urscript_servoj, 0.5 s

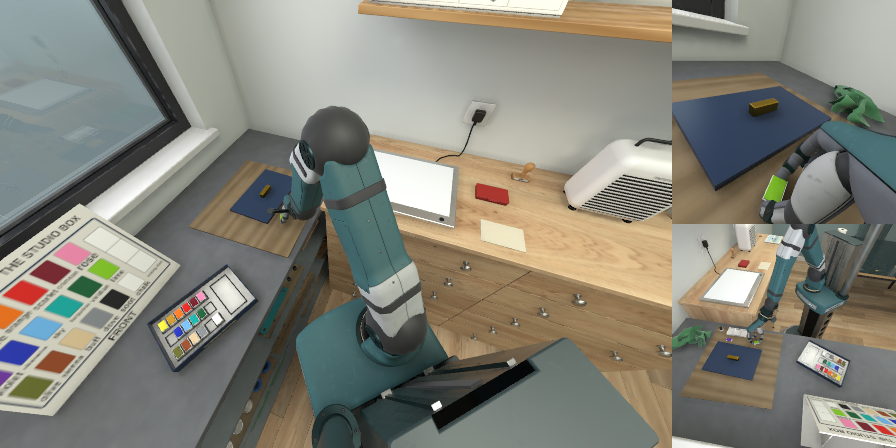R joints -11 33 125 -21 39, 580 136 23, 14 42 -90, 94 -33 0, 15, tips 15 25 124, 16 66 125, 7 44 70. Torso joints 568. Base. Camera 8 146 710, 54 -22 -81, -37 -93 0
servoj([-0.1933, 0.5693, 2.1767, -0.3738, 0.6849])
rq_move(216)
set_thumb([0.015, 0.025, 0.124])
set_index([0.016, 0.066, 0.125])
set_middle([0.007, 0.044, 0.070])
set_torso([0.568])
set_base([0.000, 0.000, 0.0000])

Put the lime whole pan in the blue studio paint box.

servoj([-0.1921, 0.4975, 2.1869, -0.3139, 0.6826])
rq_move(254)
set_thumb([0.015, 0.032, 0.123])
set_index([0.016, 0.061, 0.124])
set_middle([0.007, 0.045, 0.066])
set_base([0.000, 0.000, -0.0001])
